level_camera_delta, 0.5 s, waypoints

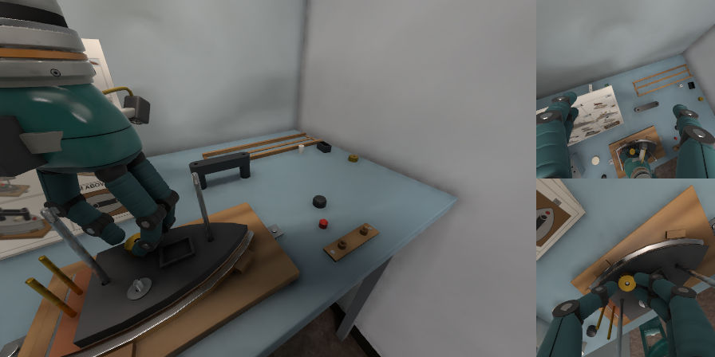R -151 155 134, -1 100 0, 100 1 -7, 21, tips 0 -20 145, 12 19 146, -12 18 146. L -241 -175 312, -1 86 51, 99 -6 13, 126, tips 0 75 145, 12 -74 147, -12 -74 147. Base. Head -8 32. Camera 226, 0 53 85, 100 0 0

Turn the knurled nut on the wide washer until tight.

R501505499500474500503t500499500i500501501m500503501 L500499500500500500500 B500500500 E500499
